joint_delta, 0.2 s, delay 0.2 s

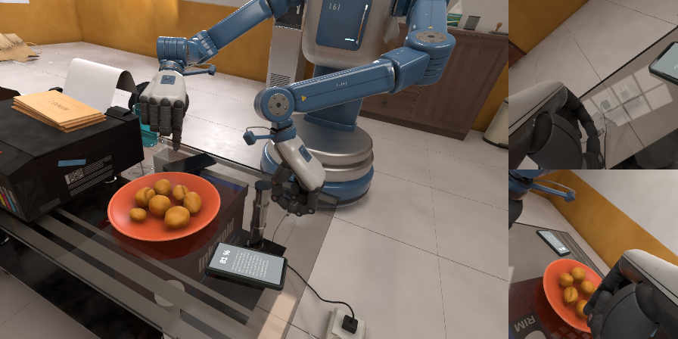R joints 43 39 -41 86 57 -47 -4, 891 -234 112, 23 14 -96, 82 50 28, 0, tips 29 63 114, 25 68 177, 9 62 106, -14 57 94, -31 55 85. L joints 73 9 -93 55 60 -97 139, 851 97 4, 0 -15 -99, 1 -99 15, 0, tips 24 -57 155, 27 -75 155, 8 -62 102, -14 -57 90, -30 -56 81. Torso joints 22. Camera 1420 233 474, -78 -33 -53, -44 89 9

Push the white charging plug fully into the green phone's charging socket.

R501499500500500500500500t500500500i500500500m500500500r500500500l500500500 L496502503494501500505504t500509500i498488502m500500504r500500503l500500503
